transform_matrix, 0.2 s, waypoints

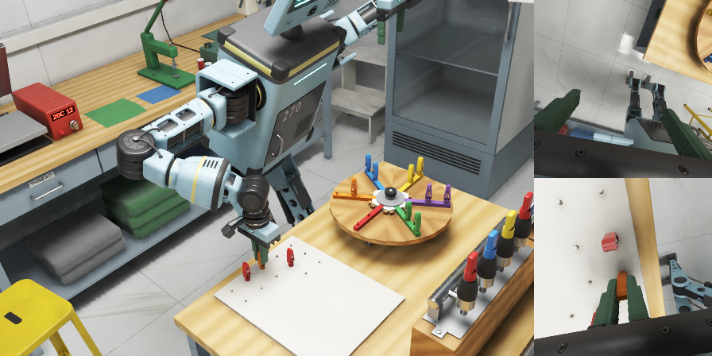R 297 -471 39, -1 0 -100, -99 11 1, 12. L 276 256 399, 0 0 -100, 0 -100 0, 110. Base. Camera 1044 -1263 1023, -55 62 -56, 78 61 -8
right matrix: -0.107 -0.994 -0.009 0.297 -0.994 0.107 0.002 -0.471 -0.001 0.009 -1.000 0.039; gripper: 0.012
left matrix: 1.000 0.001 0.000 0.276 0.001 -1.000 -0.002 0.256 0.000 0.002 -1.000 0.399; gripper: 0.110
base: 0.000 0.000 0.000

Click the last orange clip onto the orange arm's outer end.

right matrix: -0.107 -0.994 -0.009 0.297 -0.994 0.107 0.003 -0.469 -0.002 0.009 -1.000 0.046; gripper: 0.000
left matrix: 1.000 0.001 0.001 0.276 0.001 -1.000 -0.002 0.257 0.001 0.002 -1.000 0.400
